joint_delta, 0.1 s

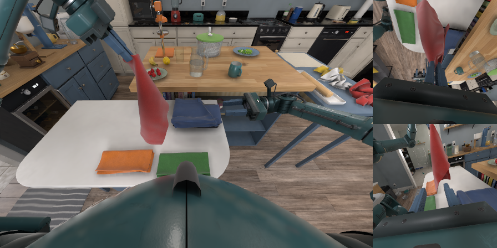R joints 68 60 -86 88 -9 60 -105, 470 -157 1081, 0 99 -10, 100 0 1, 44. L joints 88 42 -49 95 97 -102 -38, 492 170 1263, 22 -42 -88, 97 1 23, 4. Torso joints 476. Base. Head 0 49. Camera 107 0 1401, 66 0 -75, 0 -100 0

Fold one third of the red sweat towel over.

L500500500500500500499496 B500500500
